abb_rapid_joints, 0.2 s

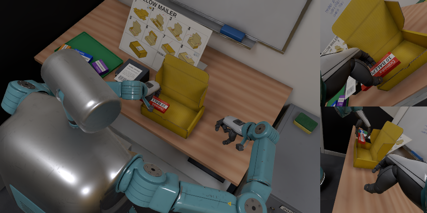R joints 61 65 -52 88 114 -68 -45, 497 -311 880, -15 21 -97, 52 85 10, 28, tips 15 17 124, 15 77 125, 7 43 74. L joints 55 9 -61 115 7 -109 64, 479 9 874, 7 1 -100, -100 -2 -7, 41, tips 15 -20 124, 21 -75 125, 4 -76 125. Torso joints 243. Base. Camera -170 -417 1991, 48 28 -83, 56 -82 4
T_ROB_R: MoveAbsJ [60.5,64.9,-51.7,87.7,113.8,-67.7,-45.4], vmax, fine, tool0;
T_ROB_R: g_MoveTo 28.3;
T_ROB_R: Set_thumb [14.9,16.8,124.4];
T_ROB_R: Set_index [15.2,77.0,125.3];
T_ROB_R: Set_middle [6.6,43.1,73.6];
T_ROB_L: MoveAbsJ [54.8,9.3,-61.1,114.8,7.2,-108.9,64.0], vmax, fine, tool0;
T_ROB_L: g_MoveTo 40.5;
T_ROB_L: Set_thumb [15.5,-19.8,124.3];
T_ROB_L: Set_index [21.2,-75.1,125.0];
T_ROB_L: Set_middle [4.4,-75.5,125.3];
Set_torso [243.2];
Set_base [0.0,0.0,0.0];

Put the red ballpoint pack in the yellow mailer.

T_ROB_R: MoveAbsJ [60.5,64.9,-51.6,87.7,113.9,-67.6,-45.5], vmax, fine, tool0;
T_ROB_R: g_MoveTo 27.9;
T_ROB_R: Set_thumb [15.0,16.9,124.4];
T_ROB_R: Set_index [15.5,76.5,125.4];
T_ROB_R: Set_middle [6.6,43.1,73.7];
T_ROB_L: MoveAbsJ [57.7,0.6,-61.7,101.3,7.7,-105.4,64.6], vmax, fine, tool0;
T_ROB_L: g_MoveTo 25.6;
T_ROB_L: Set_thumb [16.1,-28.2,122.7];
T_ROB_L: Set_index [21.0,-68.8,124.0];
T_ROB_L: Set_middle [4.4,-72.3,124.7];
Set_base [-0.1,-0.2,0.0];
